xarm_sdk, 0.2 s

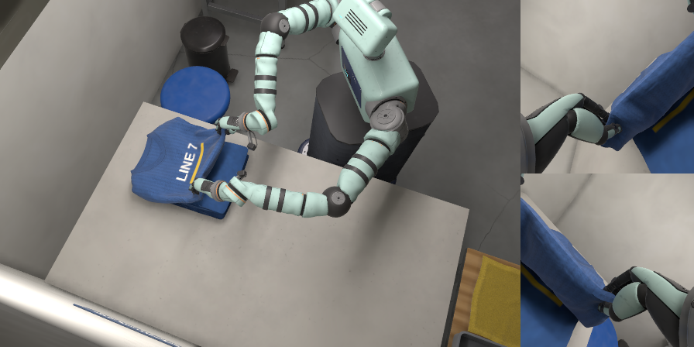R 589 39 171, 24 -16 -96, 79 -54 29, 2, tips 10 34 103, 18 47 105, 2 49 106. L 715 224 171, 24 -16 -96, -79 54 -29, 0, tips 21 -34 104, 17 -48 106, 3 -43 103. Base. Camera 649 785 1546, -9 -38 -92, -96 28 -2
right.set_servo_cartesian([589.4, 39.0, 170.6, 163.2, -0.3, 55.5])
right.set_gripper_position(21)
right.move_thumb(9.6, 33.6, 103.0)
right.move_index(17.7, 47.3, 104.7)
right.move_middle(2.4, 49.1, 105.5)
left.set_servo_cartesian([714.7, 224.1, 171.0, -163.0, 0.1, -124.3])
left.set_gripper_position(0)
left.move_thumb(20.8, -33.9, 103.5)
left.move_index(17.2, -47.9, 105.6)
left.move_middle(2.8, -43.3, 103.0)
base.move(0.0, 0.0, 0.0)

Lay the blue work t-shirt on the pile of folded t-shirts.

right.set_servo_cartesian([576.9, 48.2, 153.8, 164.3, 0.1, 55.5])
right.set_gripper_position(0)
right.move_thumb(17.2, 63.1, 86.8)
right.move_index(16.2, 27.3, 94.2)
right.move_middle(3.7, 36.2, 99.5)
left.set_servo_cartesian([701.5, 233.2, 154.0, -164.1, -0.3, -124.3])
left.move_thumb(18.1, -64.1, 86.2)
left.move_index(16.1, -24.3, 93.5)
left.move_middle(4.1, -36.9, 100.1)
base.move(-0.2, 0.1, 0.0)
